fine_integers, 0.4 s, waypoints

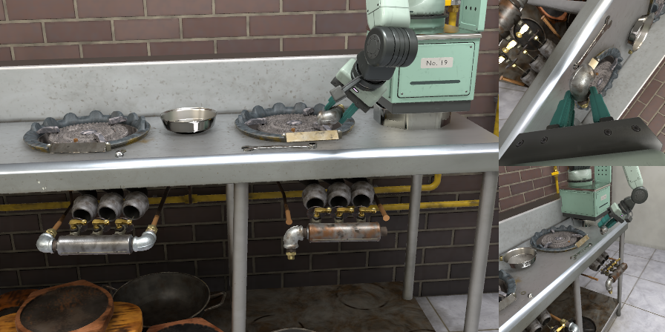R 252 250 963, 26 -68 -68, 71 -35 62, 31. Camera 513 1416 1256, -5 -94 -33, -100 6 -2
25216,25012,96332,20757,10430,-975,3080

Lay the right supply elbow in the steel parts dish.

37332,16031,98237,23243,6865,-2334,0
